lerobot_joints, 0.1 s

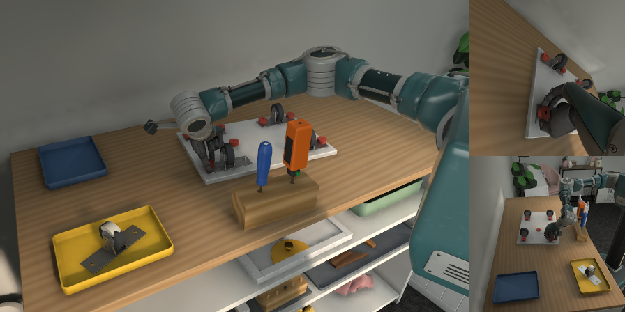R joints 88 21 -100 78 61 -104 109, 610 -119 38, -18 -11 -98, 55 -84 -1, 26, tips 13 27 124, 24 68 125, 6 68 125, -10 41 58, -22 40 53. Torso joints 612. Base. Camera 128 501 557, 46 -71 -54, -83 -55 3
{"j1.pos": 87.7, "j2.pos": 21.1, "j3.pos": -100.1, "j4.pos": 77.8, "j5.pos": 60.6, "j6.pos": -103.8, "j7.pos": 108.8, "grip.pos": 27, "thumb_x.pos": 13.0, "thumb_y.pos": 27.0, "thumb_z.pos": 124.0, "index_x.pos": 23.8, "index_y.pos": 67.6, "index_z.pos": 124.7, "middle_x.pos": 6.0, "middle_y.pos": 68.1, "middle_z.pos": 125.4, "ring_x.pos": -9.6, "ring_y.pos": 40.6, "ring_z.pos": 57.8, "little_x.pos": -21.7, "little_y.pos": 39.7, "little_z.pos": 52.5, "t1.pos": 612.2, "forward.pos": 0.0, "left.pos": 0.0, "turn_left.pos": 0.0}

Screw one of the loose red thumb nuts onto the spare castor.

{"j1.pos": 89.3, "j2.pos": 27.8, "j3.pos": -102.8, "j4.pos": 90.1, "j5.pos": 53.4, "j6.pos": -92.4, "j7.pos": 94.5, "grip.pos": 32, "thumb_x.pos": 13.0, "thumb_y.pos": 24.0, "thumb_z.pos": 124.0, "index_x.pos": 23.8, "index_y.pos": 70.6, "index_z.pos": 124.7, "middle_x.pos": 6.0, "middle_y.pos": 71.1, "middle_z.pos": 124.4, "ring_x.pos": -9.8, "ring_y.pos": 40.9, "ring_z.pos": 57.5, "little_x.pos": -21.5, "little_y.pos": 39.7, "little_z.pos": 52.7, "t1.pos": 614.1, "forward.pos": 0.0, "left.pos": 0.0, "turn_left.pos": 0.0}
